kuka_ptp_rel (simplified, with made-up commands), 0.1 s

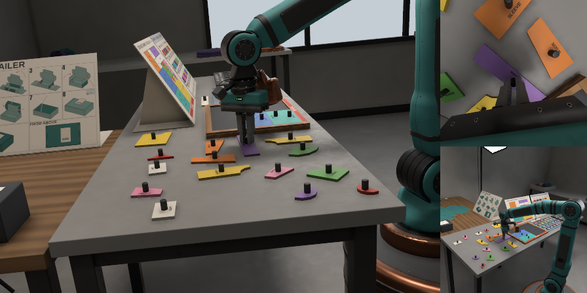R joints -23 -4 119 0 65 133, 545 204 21, 0 0 -100, 94 -34 0, 11. Camera 378 1248 331, 21 -93 -30, -98 -19 -9

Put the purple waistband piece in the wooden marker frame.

PTP_REL {A1 0.15, A2 -0.35, A3 -0.86, A4 0.00, A5 1.21, A6 -0.16}
GRIP(0.0)
